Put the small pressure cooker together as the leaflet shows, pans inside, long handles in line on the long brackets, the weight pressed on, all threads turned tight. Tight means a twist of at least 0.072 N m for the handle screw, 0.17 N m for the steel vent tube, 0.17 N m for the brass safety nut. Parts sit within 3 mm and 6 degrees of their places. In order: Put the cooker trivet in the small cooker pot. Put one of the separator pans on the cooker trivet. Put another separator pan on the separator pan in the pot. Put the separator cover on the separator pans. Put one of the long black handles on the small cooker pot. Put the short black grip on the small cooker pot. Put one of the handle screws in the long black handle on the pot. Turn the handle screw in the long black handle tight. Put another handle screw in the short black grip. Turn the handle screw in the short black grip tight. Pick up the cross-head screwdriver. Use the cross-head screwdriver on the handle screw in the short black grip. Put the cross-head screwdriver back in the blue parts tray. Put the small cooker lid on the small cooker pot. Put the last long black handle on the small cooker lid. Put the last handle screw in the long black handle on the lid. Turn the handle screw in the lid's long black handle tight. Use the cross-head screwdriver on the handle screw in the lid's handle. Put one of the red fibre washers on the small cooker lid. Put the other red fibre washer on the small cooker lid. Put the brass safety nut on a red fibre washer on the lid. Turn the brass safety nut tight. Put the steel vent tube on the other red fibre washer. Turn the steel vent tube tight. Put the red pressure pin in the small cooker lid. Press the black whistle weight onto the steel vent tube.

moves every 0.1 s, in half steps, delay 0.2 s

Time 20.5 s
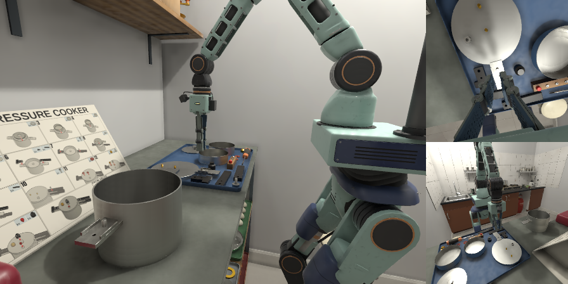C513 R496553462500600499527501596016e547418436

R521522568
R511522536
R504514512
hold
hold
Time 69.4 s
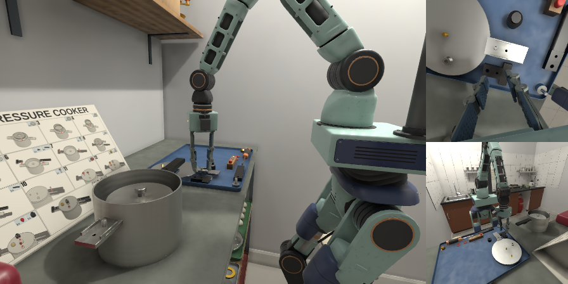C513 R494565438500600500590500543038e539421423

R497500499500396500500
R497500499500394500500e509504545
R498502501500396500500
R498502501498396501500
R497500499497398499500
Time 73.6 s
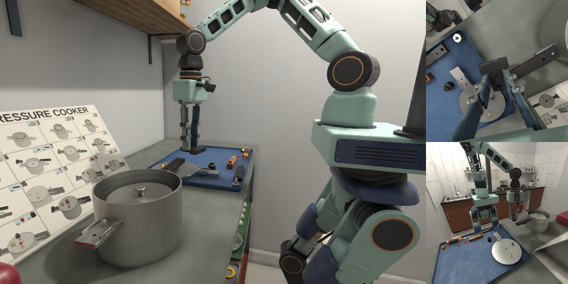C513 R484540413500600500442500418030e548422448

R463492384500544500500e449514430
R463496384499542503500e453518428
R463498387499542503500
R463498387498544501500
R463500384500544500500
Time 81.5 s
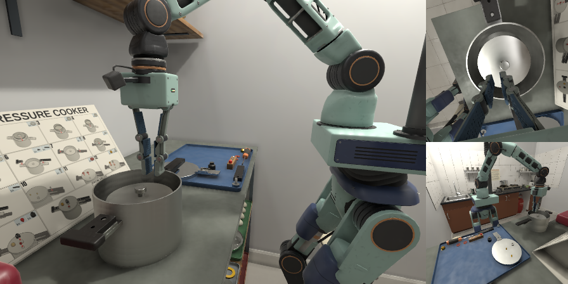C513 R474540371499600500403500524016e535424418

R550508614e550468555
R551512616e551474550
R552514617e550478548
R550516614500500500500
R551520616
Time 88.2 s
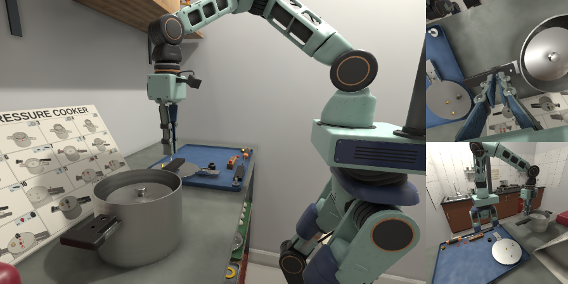C513 R474540395501600500474501403008e535431442

hold
hold
hold
hold
R498504501
R494508502
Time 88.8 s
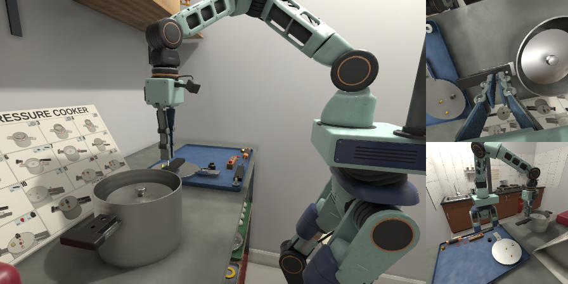C513 R473541394500600500476500403008e534432442

R494508502
hold
hold
R500500500
hold
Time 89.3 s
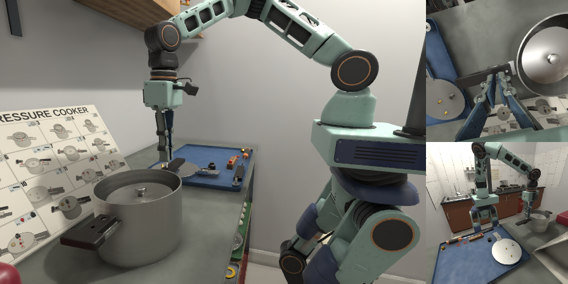C513 R472543395500600500476500403008e533433442

hold
R500502500
R497506499
R497510499
R500512500
R500512500
R500510500
R500510500
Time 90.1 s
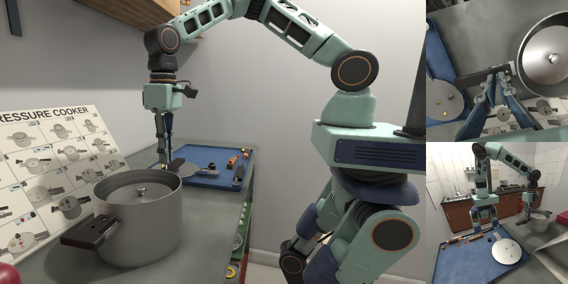C513 R472545395500600500476500403008e532434442

R500510500
R500510500
R500510500
R500508500
R500500500
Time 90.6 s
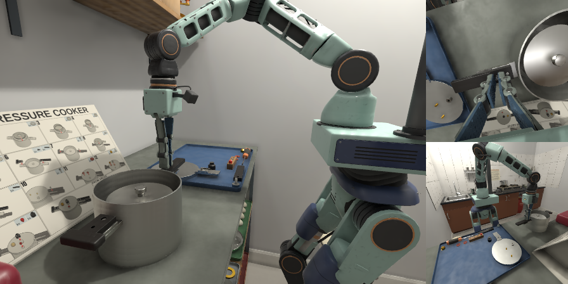C513 R472548395500600500476500403009e531435442

hold
hold
hold
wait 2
R500500500499550498490
R500500500499600498500
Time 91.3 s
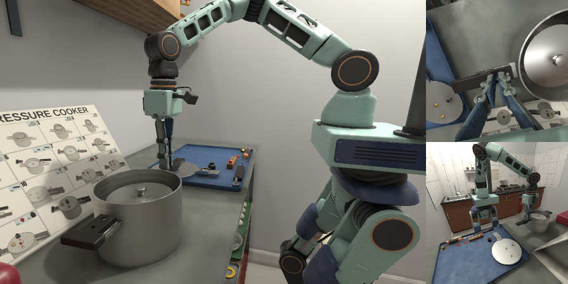C513 R472548395500600500476500403008e531435442

R500500500500616500500
R500500500503618501500
R500500500502618499500
R500500500502618499500
R499500498502618499500
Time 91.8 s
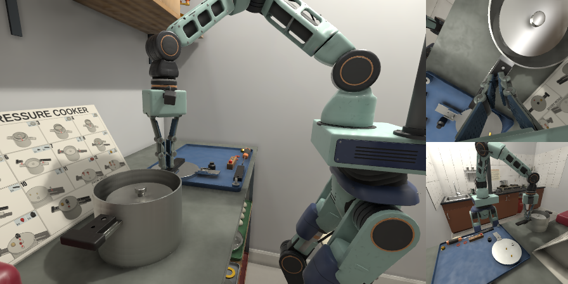C513 R472548395500600499404500472008e534428432

R499500498502620499500
R499500498500620500500e506486467
R499500498500616500500
R499500498500618500500
R499500498502618499500
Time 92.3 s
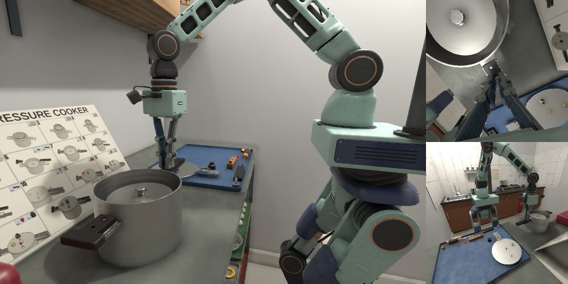C513 R473548395500600500426500567008e535424422

R499500498502618499500
R499500498500618500500
R499500498501618502500
R499500498501618502500
R497500499500616500500
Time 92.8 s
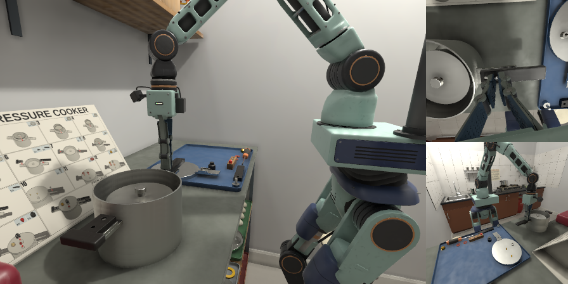C513 R473548394500600500540500592008e537422411

R498500501500616500500
R498500501500616500500
R498500501503616501500
R500500500502618499500e504502468
R500500500500618500500
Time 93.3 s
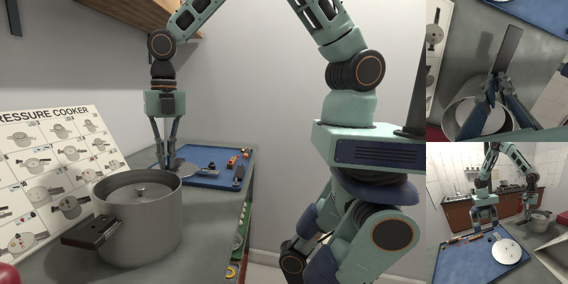C513 R472548394500600499599500515008e538421400

R500500500500618500500
R500500500503608501500
R500500500503566501500
R500500500500522500500
R500500500500504500500
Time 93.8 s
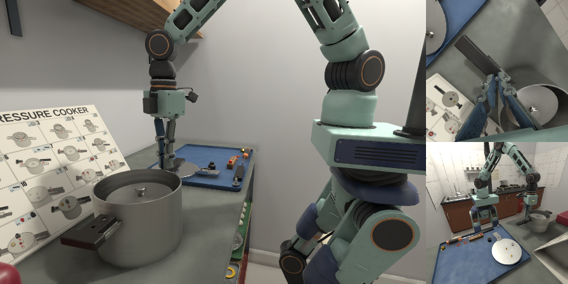C513 R472548394500600500563500422008e540422392

hold
hold
R500500500499500498510
R500500500499500498508
hold
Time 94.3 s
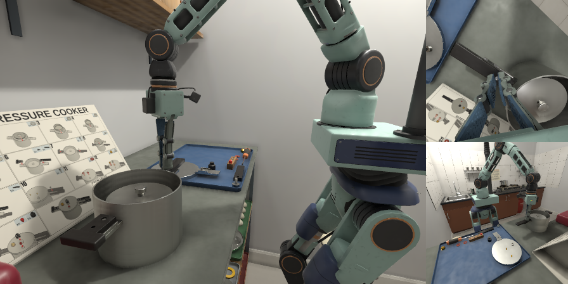C513 R472548394500600500559500419008e540422392

hold
R500500500501492502500
R500500500500450500500
R500500500500406500500
R499500503500386500500
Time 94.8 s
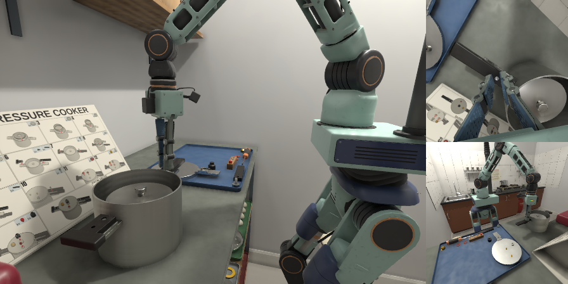C513 R472548394500600500565500424016e539422393

R500500500500382500500
R500500500500380500500
R500500500500382500500
R500500500499382498500
R502502499499380498500
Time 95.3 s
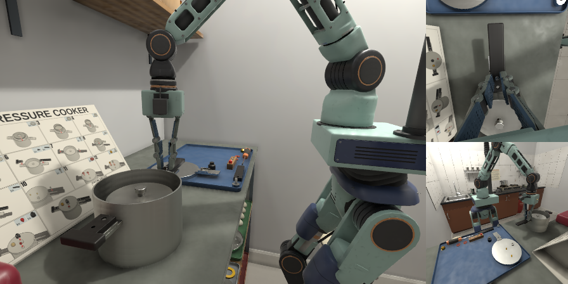C513 R472548394500600501598500521016e538421403

R500502500498382501500e493502546
R500500500498382501500
R501500502500384500500
R500500500500384500500
R500500500500382500500
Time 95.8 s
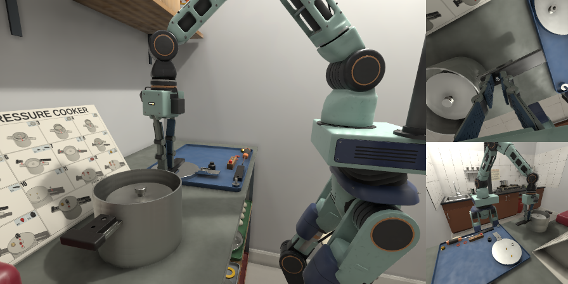C513 R472548394500600500511500599016e536422414

R500500500500382500500
R500500500500382500500
R500500500500382500500
R501500502500382500500
R500502500500384500500
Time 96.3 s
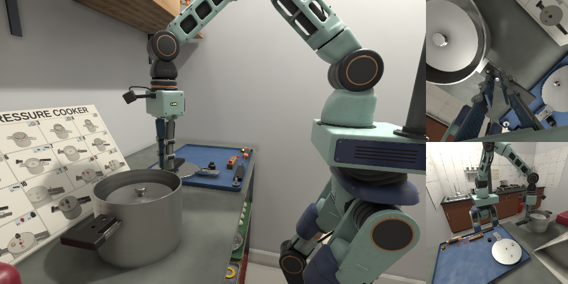C513 R472548394500600500421500562016e535425424

R502500499500382500500e493522546
R500500500498382501500
R501500502498382501500
R500502500500382500500
R500502500500382500500
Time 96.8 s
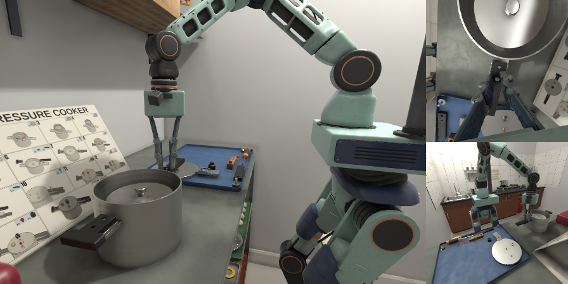C513 R472548395500600500410500457016e533430436

R500500500500392500484
R500500500500432500500
R500500500500476500500
hold
R500500500500508500500
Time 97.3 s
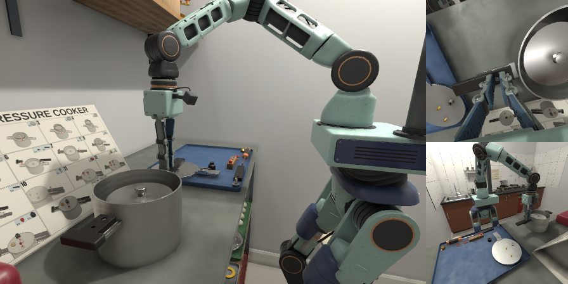C513 R472548394500600500475500403008e531435442

R500500500500550500500
R500500500500596500500
R500500500500616500500
R500500500502618499500
R500500500502616499500e504480463
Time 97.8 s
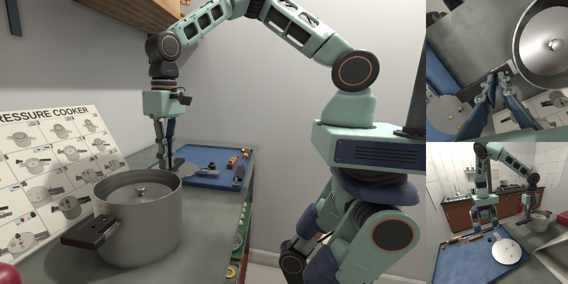C513 R472548394500600499433499426008e533431437

R500500500502620499500
R500500500502618499500
R500500500502618499500
R500500500500618500500
R500500500500618500500
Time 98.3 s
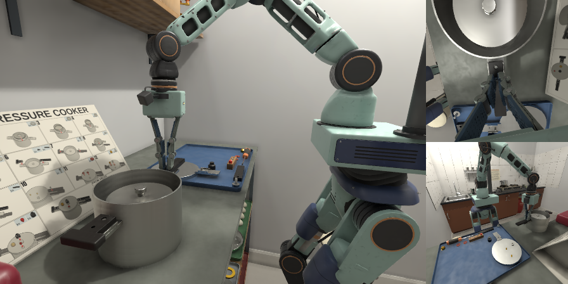C513 R472548394500600500404500528008e534426426

R500500500501616497500
R500500500501618497500
R502500499500618500500
R502502499500616500500
R502502499502618499500
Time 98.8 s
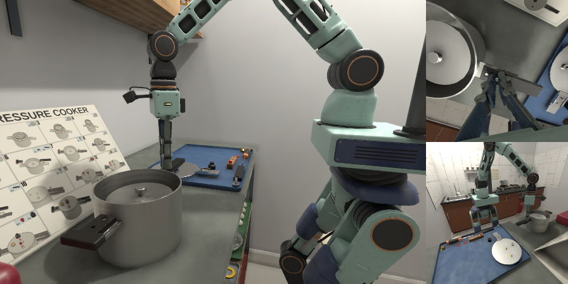C513 R472548395500600499484501599008e536422415

R502502499502618499500e504498468
R502502499500616500500
R502502499500618500500
R501502497501618497500
R501502497500616500500
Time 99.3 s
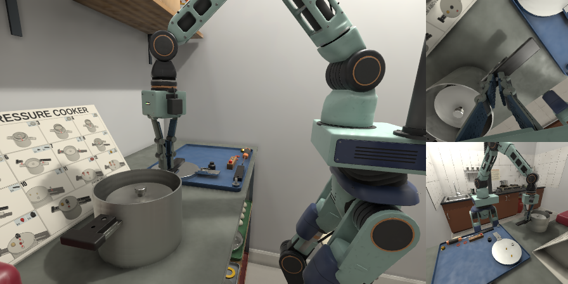C513 R472548395500600499583501556008e538421405

R501502497500618500500
R499502498500618500500
R499502498500616500500
R499500498500610500500
R499500498502566499500
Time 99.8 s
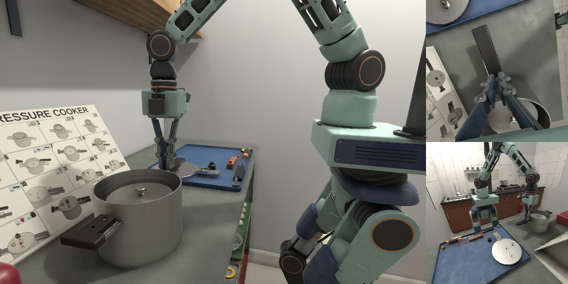C513 R472548395500600499580500440008e539422395

R499500498502524499500
hold
hold
R499500498498498501510
R499500498498498501508
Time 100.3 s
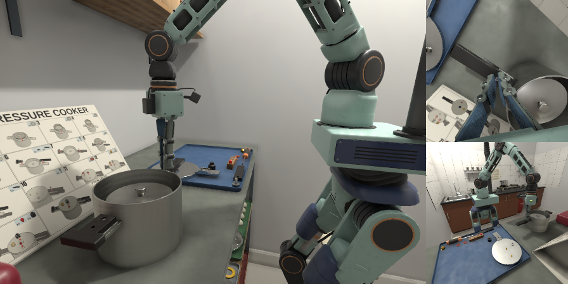C513 R472548395501600500559500419008e539423392

R500502500500500500500
hold
R501500502500492500500
R501500502500450500500
R501500502500406500500
